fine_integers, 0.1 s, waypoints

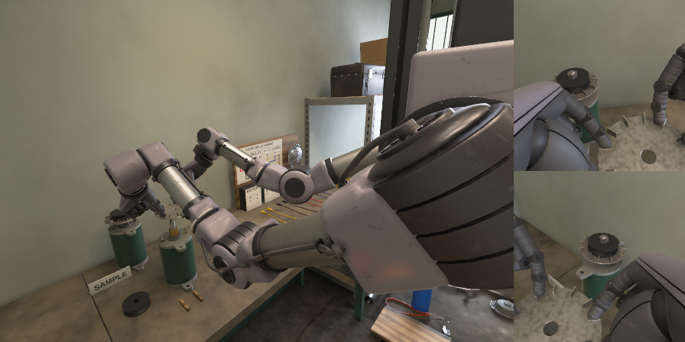R 703 -29 248, -18 46 -87, 97 22 -9, 11, tips 15 28 124, 22 63 125, 5 45 63, -12 43 55, -28 40 51. L 691 67 248, -7 -49 -87, -100 -1 9, 12, tips 16 -27 125, 22 -64 126, 5 -45 64, -12 -43 57, -28 -40 52. Base. Camera 64 442 556, 55 -79 -29, -83 -56 -6
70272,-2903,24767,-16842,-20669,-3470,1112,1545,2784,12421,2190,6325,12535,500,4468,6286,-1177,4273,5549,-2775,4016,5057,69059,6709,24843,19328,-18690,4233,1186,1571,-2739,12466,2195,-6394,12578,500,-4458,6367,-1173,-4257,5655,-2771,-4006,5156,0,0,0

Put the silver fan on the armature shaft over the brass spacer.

70422,-3273,24888,-16929,-20613,-3510,0,1702,3912,12140,2090,5223,12186,500,4470,6345,-1161,4231,5572,-2746,3992,5106,69193,6426,24906,19259,-18770,4223,0,1674,-3730,12217,2093,-5419,12265,500,-4460,6361,-1175,-4163,5787,-2754,-4032,5154,-430,681,222
